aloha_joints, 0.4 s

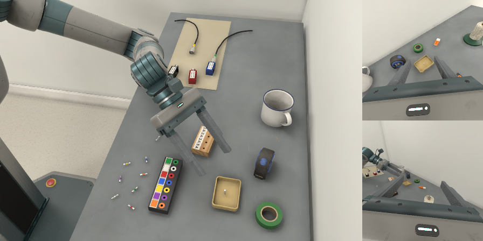R joints 8 43 24 121 -88 64 -22, 582 -359 249, 72 67 -17, 67 -74 -9, 128. L joints 50 26 -52 116 -148 76 34, 691 15 116, 66 -42 -62, -53 -85 0, 80. Torso joints 674. Camera 741 -435 774, -17 64 -75, 98 22 -4
[0.876, 0.447, -0.910, 2.016, -2.585, 1.320, 0.597, 0.62, 0.137, 0.743, 0.413, 2.113, -1.536, 1.113, -0.379, 1.00, 0.674]

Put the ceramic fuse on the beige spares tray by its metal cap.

[0.887, 0.453, -0.902, 2.040, -2.569, 1.345, 0.605, 0.62, 0.137, 0.743, 0.413, 2.112, -1.536, 1.113, -0.378, 1.00, 0.674]
